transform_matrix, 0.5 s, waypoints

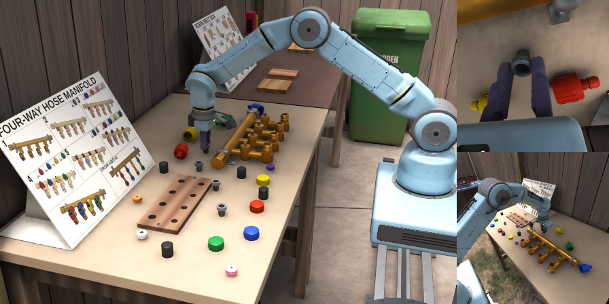R 680 44 32, 1 0 -100, 0 100 0, 23. Camera 204 1311 662, 27 -86 -44, -95 -30 0
matrix: -1.000 0.000 0.008 0.680 0.000 1.000 0.002 0.044 -0.008 0.002 -1.000 0.032; gripper: 0.023

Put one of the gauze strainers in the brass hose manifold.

matrix: -1.000 0.000 0.008 0.680 0.000 1.000 0.002 0.044 -0.008 0.002 -1.000 0.044; gripper: 0.014
